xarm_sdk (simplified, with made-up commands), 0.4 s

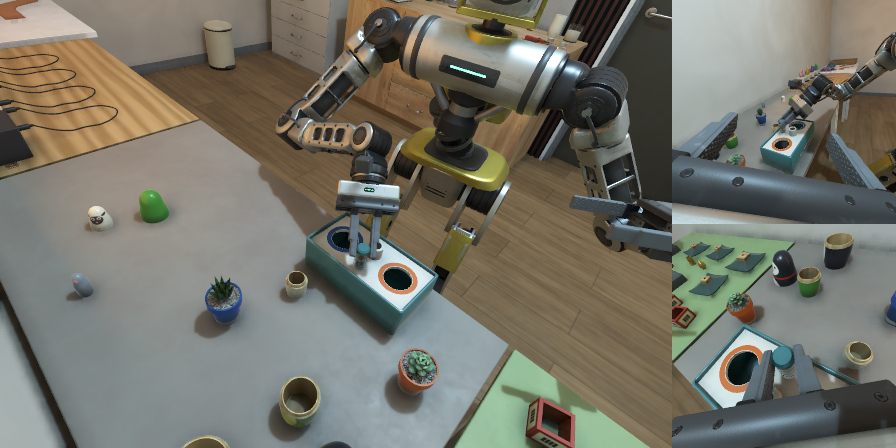R 451 9 115, 67 44 -60, 54 -84 0, 24. L 315 293 277, 37 -93 -7, -89 -33 -33, 110. Base. Camera 854 175 572, -64 -36 -68, -57 81 10
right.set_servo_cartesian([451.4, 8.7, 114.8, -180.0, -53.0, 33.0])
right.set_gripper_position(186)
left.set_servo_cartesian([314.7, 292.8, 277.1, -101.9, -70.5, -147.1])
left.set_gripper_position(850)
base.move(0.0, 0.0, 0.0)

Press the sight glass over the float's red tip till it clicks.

right.set_servo_cartesian([451.1, 7.9, 107.6, -180.2, -50.9, 33.1])
right.set_gripper_position(294)
left.set_servo_cartesian([316.2, 292.9, 277.0, -102.1, -70.6, -146.9])
base.move(-0.1, 0.0, 0.0)
